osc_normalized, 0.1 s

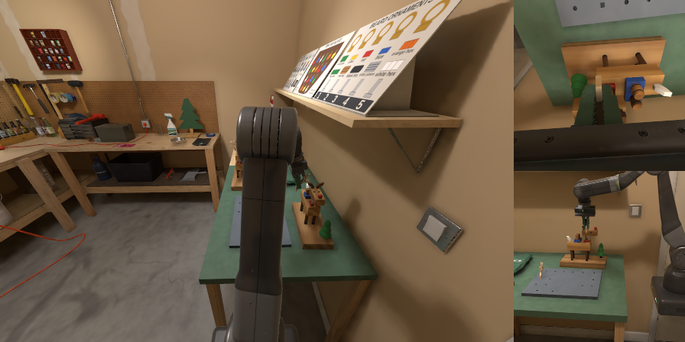R 556 -195 284, 0 -22 -98, 100 -1 0, 8. Base. Camera -77 -2 693, 88 -2 -47, -2 -100 0

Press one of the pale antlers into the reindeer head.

[-0.018, -0.132, 0.035, -0.008, 0.000, 0.000, 1.00, 0.000, 0.000, 0.000]
